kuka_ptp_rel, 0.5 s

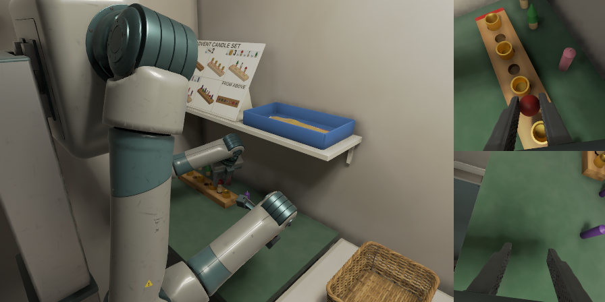R joints -20 8 11 124 40 -96 -92, 336 -214 97, 18 47 -86, 98 1 21, 59. L joints 13 -7 -22 87 -32 -104 89, 544 162 80, 14 48 -87, 96 -29 0, 32. Torso joints 915. Base. Camera -149 -649 705, 61 68 -41, 74 -67 0

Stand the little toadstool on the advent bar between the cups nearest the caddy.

L: PTP_REL {A1 -0.20, A2 0.00, A3 0.17, A4 -1.46, A5 0.07, A6 1.49, A7 0.73}
L: GRIP(0.0)
